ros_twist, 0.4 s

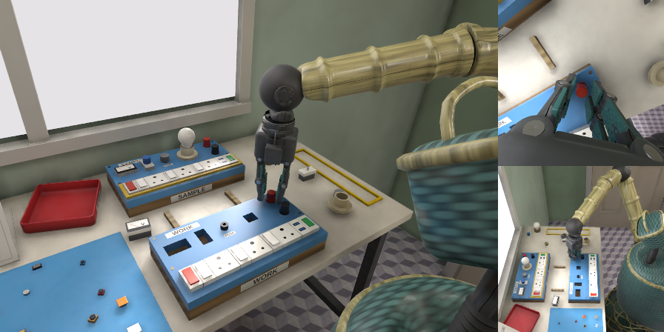R 480 64 76, 0 0 -100, -51 -86 0, 27. Camera -81 334 509, 80 -30 -52, -32 -94 5

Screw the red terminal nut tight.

twist: {linear: {x: 0.002, y: -0.002, z: -0.001}, angular: {x: 0.00, y: 0.00, z: 2.04}}
gripper: {position: 0.027}
